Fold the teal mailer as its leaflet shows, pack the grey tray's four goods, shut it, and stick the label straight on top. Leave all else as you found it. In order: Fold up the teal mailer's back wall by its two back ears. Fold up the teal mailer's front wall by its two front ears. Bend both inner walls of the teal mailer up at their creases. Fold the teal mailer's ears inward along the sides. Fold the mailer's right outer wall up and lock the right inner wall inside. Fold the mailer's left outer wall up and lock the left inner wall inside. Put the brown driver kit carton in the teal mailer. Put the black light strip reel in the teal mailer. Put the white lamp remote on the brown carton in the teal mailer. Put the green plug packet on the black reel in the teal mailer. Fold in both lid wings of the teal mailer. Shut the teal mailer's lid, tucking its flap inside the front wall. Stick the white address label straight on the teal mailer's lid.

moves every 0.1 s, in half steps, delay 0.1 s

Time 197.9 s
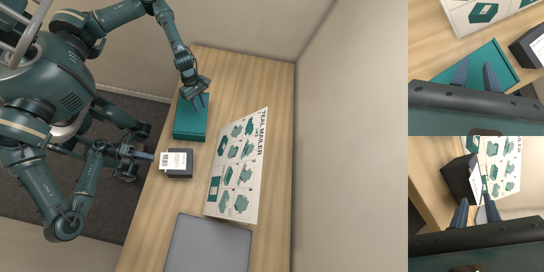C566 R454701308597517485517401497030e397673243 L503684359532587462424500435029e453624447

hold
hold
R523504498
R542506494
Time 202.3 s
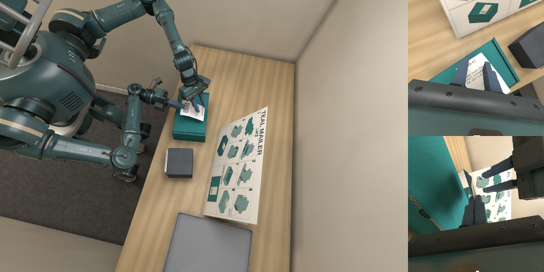C566 R485685363596517479517402497000e431677300 L503684359532587462424500435029e453624447

R500534500 L500502500
R498536500 L500508500
R496528499 L498516500
R494524501 L498524500
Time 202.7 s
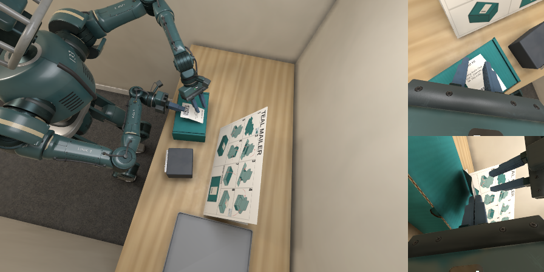C566 R485691363596517478517402497000e430679300 L503685359532587462424500435029e453624447

R494520501 L498528500
R494516501 L500532500
R496516501 L500534500
R496516499 L500534500
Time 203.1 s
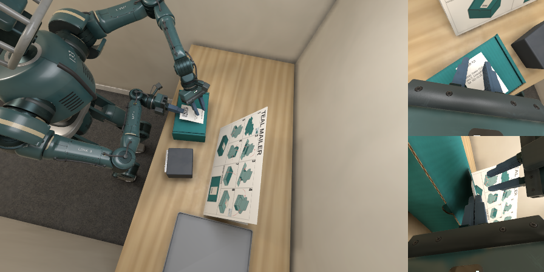C566 R483695363596517479517402497000e428681300 L502691359532587462424500435029e453627447

R496514499 L500534500
R498512500 L498534500
R498510500 L498530500
L498518500
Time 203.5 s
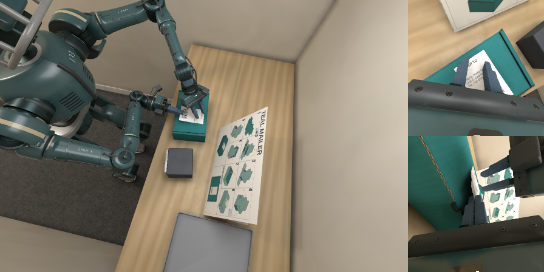C566 R483698363596517478517402497000e427683300 L502699359532587462424500435029e454631446

hold
hold
hold
L502504500
L502506500
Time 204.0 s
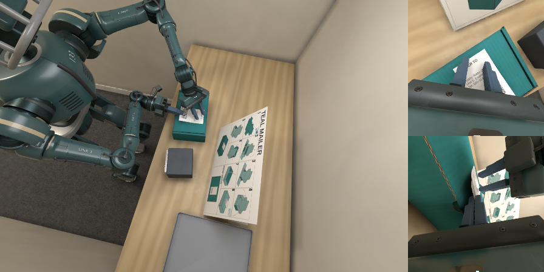C566 R483699363596517478517402497000e427683300 L502700359532587462424500435029e454632446

L500510500
L500510502
L500510502
L500498500
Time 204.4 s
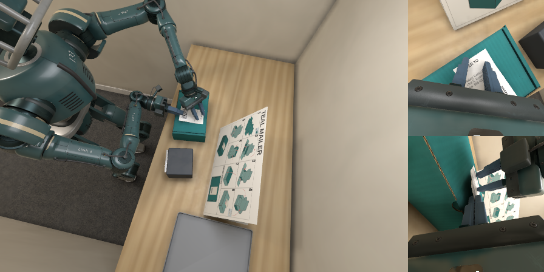C566 R483699363596517478517402497000e427683300 L502701359532587462424500436028e455633446

hold
hold
hold
hold
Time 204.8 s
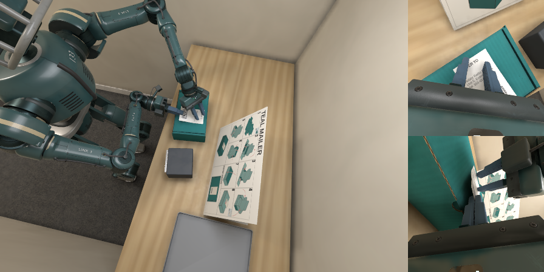C566 R483699363596517478517402497000e427683300 L502701359532587462424500435029e455633446

hold
R500498500500500500510
R498496500
R492496500
R484496501
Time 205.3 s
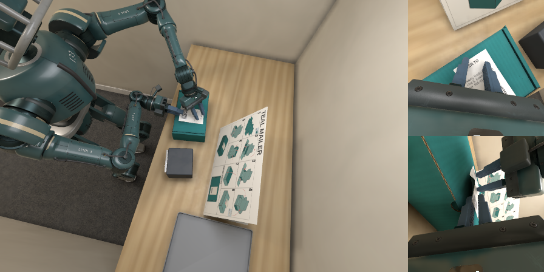C566 R482698363596517478517402497010e427683300 L502701359532587462424500435029e455633446

R467498504
R452500505
R444504505500496502500
R444510503499492504500e478530489
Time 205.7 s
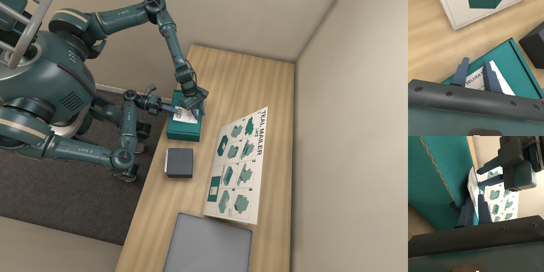C566 R474698364596518479517402497010e426684300 L502701359532587462424500435029e455633446

R463516501499482506500e478524469
R484520499500472510500
R495528497499466514500
R495536497498466518500
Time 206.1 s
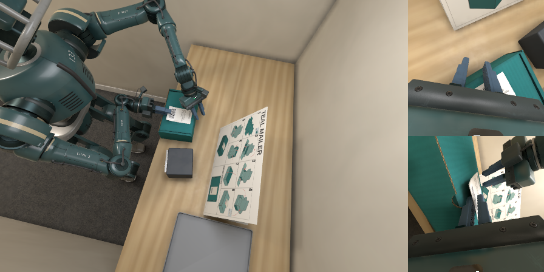C566 R468699364598521494521402499007e423687294 L502701359532587462424500435029e455632446

R493542495496464520500
R493550495496464522500
R491556492493464523500
R492562490493466525500 L502502500500500500500
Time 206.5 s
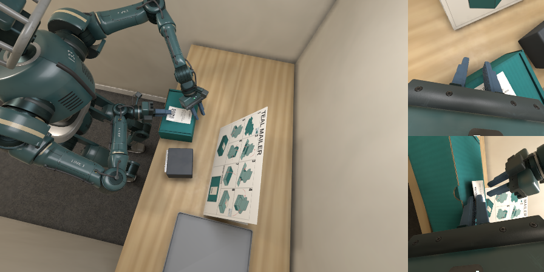C566 R468700364594527522526404506003e422681277 L502701359532587462424500435029e455632446

R500564488491476523500e495474454
R509564487492486521500 L500502500
R511564486 L488502500
L475504501
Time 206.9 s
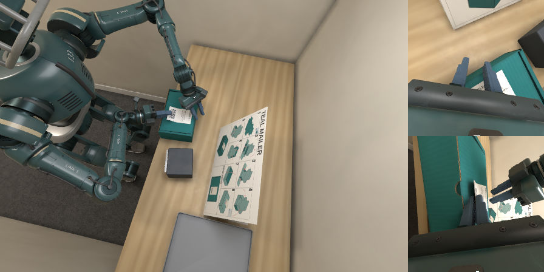C566 R468701365589530534528404509004e422677272 L501701360532587462424500435029e454632446

L469504504
L467504504
L467504504
L467506502
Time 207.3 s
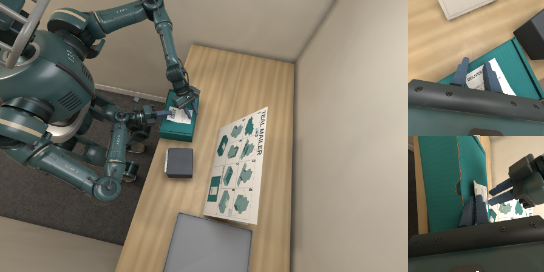C566 R468701365589530534528404509004e422677271 L493701360532587462424500435029e453632449

L467506504
L467506504
L467504502e494490511
L469504502
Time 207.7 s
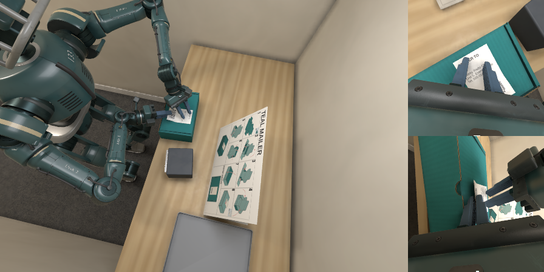C566 R468701365589530534528404509004e422677271 L485701361532587462424500435029e452632452

L484504501
L498504500
hold
L504504499
hold
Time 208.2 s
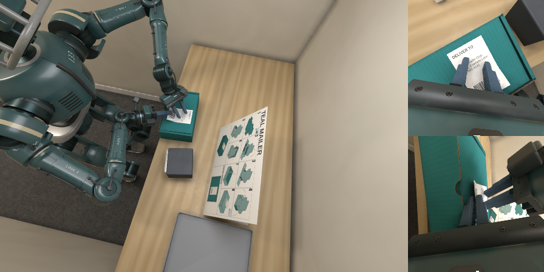C566 R468701365589530534528404509004e422677271 L481701361532587462424500435029e451631453

hold
L506504499
L508506500
L509506498
hold
L506504499
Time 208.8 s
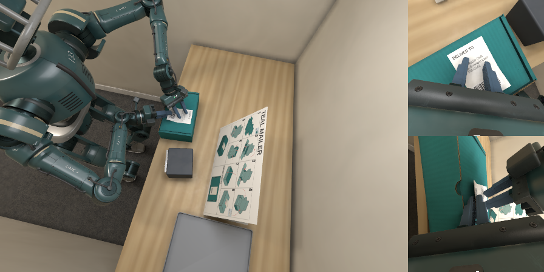C566 R468701365589530534528404509004e422677271 L481702361532587462424500436029e451631452

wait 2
R497548473 L503470505
R484534456491502516540 L502438513500500500540
R478516437491502516540 L492426531500500500540
R480498425491502515540e474460436 L481434553500500500540
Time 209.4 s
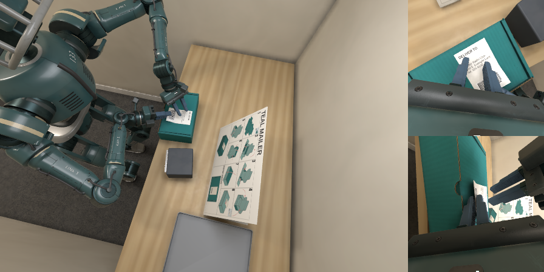C566 R467700360589531535529405510012e420675265 L482693363532586462424500435034e448627457

R486486418491502513540e467448428 L477442573500500500540
R490476415494504509540e460446425 L472446580500500502533
R492464415497504505540e452446425 L470446582
R495456422498502502534e447444430 L473448576
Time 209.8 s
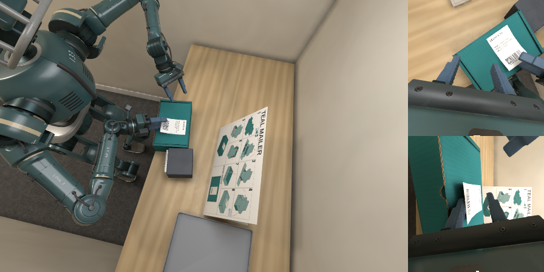C566 R463694344587537533535407513051e411664249 L476680379532586461424499435070e434624473

R495468454 L482468549
R499490484 L492492519502500500500
hold
L502504498
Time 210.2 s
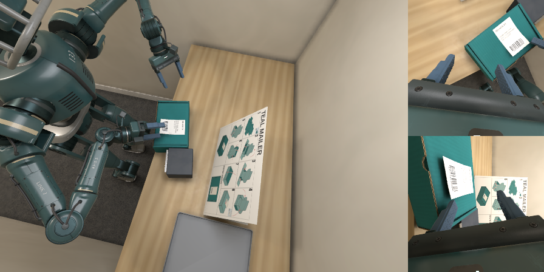C566 R462688336587537533535407514080e406659244 L473674387532586461424500436080e428625479

hold
hold
L500500500
L498498502
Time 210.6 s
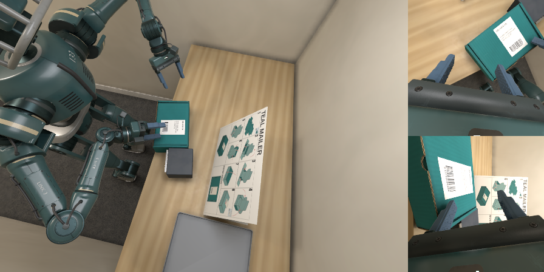C566 R463688336587537532535407514080e406659244 L473675387532587462424500435080e429625478

R500502502
hold
R500502500 L500502500
hold
R499500496500500500460 L504512480500498500460
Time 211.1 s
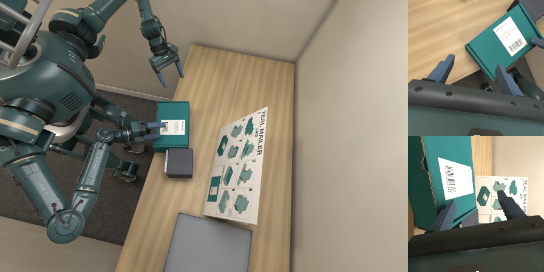C566 R463689336587537532535407514080e407660244 L473674387532587462424500435080e428625479

R500498492500500500460 L512530439500496500460
R500496488500500500460 L519546404500494500460e582482414
R501496484500500500460 L521550392500494500460e585488399
R501496484500500500460 L519550392500494500468e579500391
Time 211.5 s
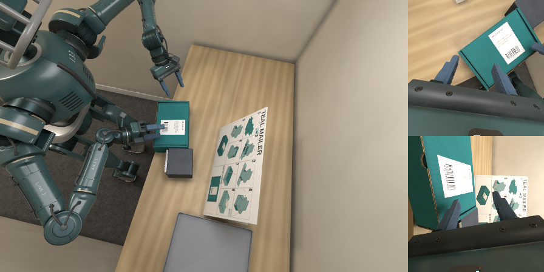C566 R462688335587537532535407514058e405659243 L475680376533587463425500433061e439622469

R501496486500500500461 L519550394498492498500e567510389
R501496486 L520552400498494498500e554518392
R500496488 L517550412500494500500e541522404
R500496488 L513548435
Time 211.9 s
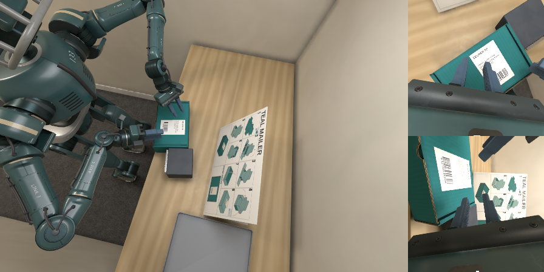C566 R463687331587537532535407514022e402657240 L479691354535587465429500430029e453624446

R499496485 L506546469
R498496487 L502538492
L500528500
L502516500
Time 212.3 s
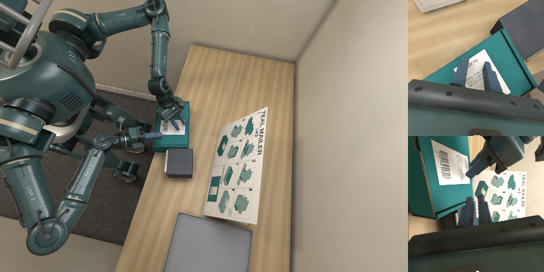C566 R462686328587537532535407514010e399655238 L480700345535587465430500429029e457629436

hold
hold
R502502500 L515506505
L531506510
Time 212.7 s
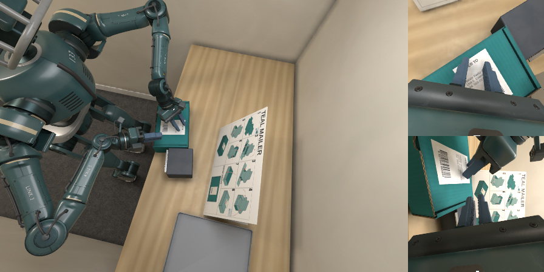C566 R462686328587537532535407514010e399655238 L481702345535587465430500429028e457630435

L538506514
L538506516
L538506516
L538506516e499500506
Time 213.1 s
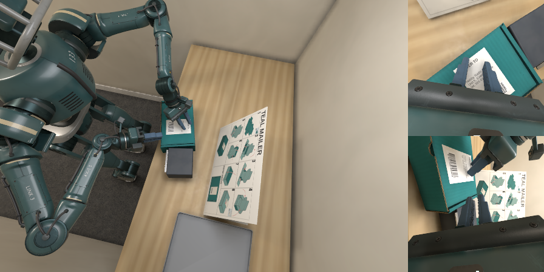C566 R462686328587537532535407514010e399655238 L488702347535587465430500429028e457631437

L538506516e500500502
L540506516e500502502
L538506516e499504504
L536506515
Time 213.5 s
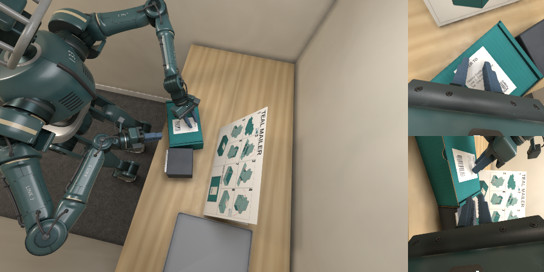C566 R462686328587537532535407514010e399655238 L495702350535587465430500429028e457631438

L524506511
hold
hold
hold
R515540525502500498500
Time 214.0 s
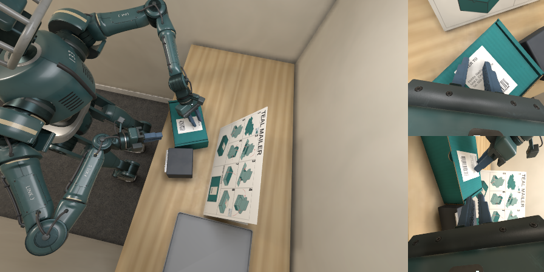C566 R462686328587537532535407514010e399655238 L499702351535587465430500429028e457631438

R526578552503500496500
R521594567503502495500e551582563
R508584565503502495500e538576565
R494562550500502502500e527552550
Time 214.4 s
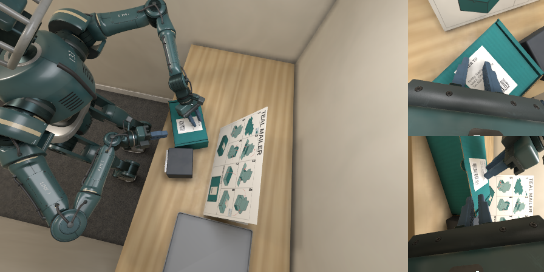C566 R466699337588535532532406512010e406667246 L499702351535587465430500429028e457631438

R490536531496502507500e522526535
R501518516496502507500
R516510509
R518504503
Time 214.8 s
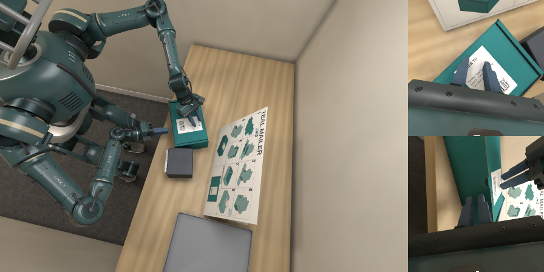C566 R466708345588537531535407512010e411674255 L499702351536587465430500429028e457632438

hold
hold
hold
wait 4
L488506500
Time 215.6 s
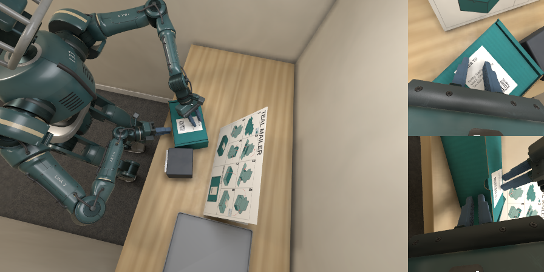C566 R468709345588538531535407513010e412674255 L499702351536587465430500429028e457632438

L473506495
L459508492
L457508489
L457508489500500502500
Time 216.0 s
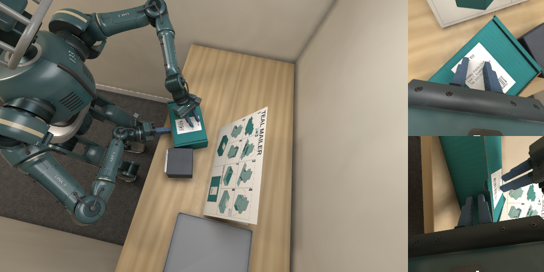C566 R468709345587538531535407513010e412674255 L495702350536586465430501429029e457631439

L455508489
L455508491e501496494
L457508491e501494494
L457510491
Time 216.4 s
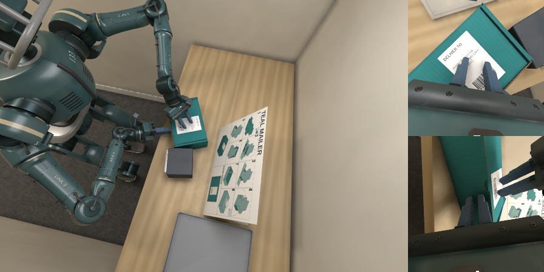C566 R467709345587538530535407513009e412674255 L487702348537586465430501428029e457631438

L459510492
L471508494
L484508497
hold
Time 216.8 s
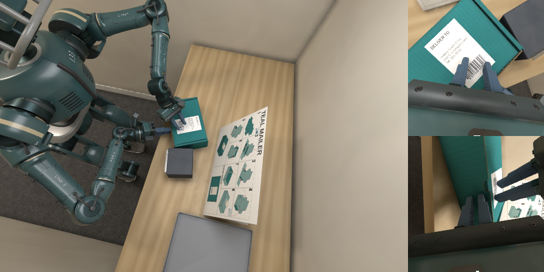C566 R467709345587538530535407513010e412674255 L480702347537586465430501428029e457630437

hold
R510500510 L504508509
R521500518 L515508519
R526500525 L522508525
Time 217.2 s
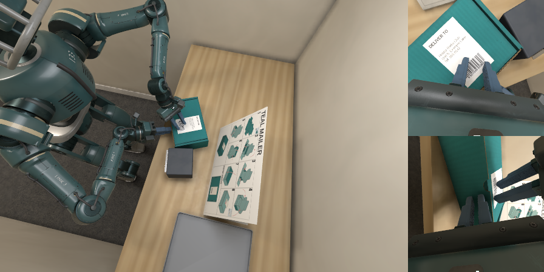C566 R468709346588538530535407512010e412674256 L481702347537586465430501429029e457630437

R526500525 L523506527
R524500523 L521506527
R522502521 L522506525
R516502513 L513506517
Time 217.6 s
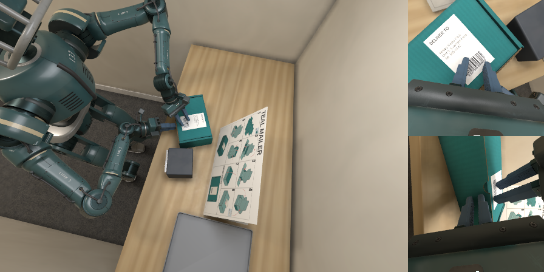C566 R473708351588537530535407513010e416675261 L485702352536586465430500429028e456631442

L507506507
hold
hold
R493496495 L499484504
R486492489500500500540 L498462508500500502540e492472509
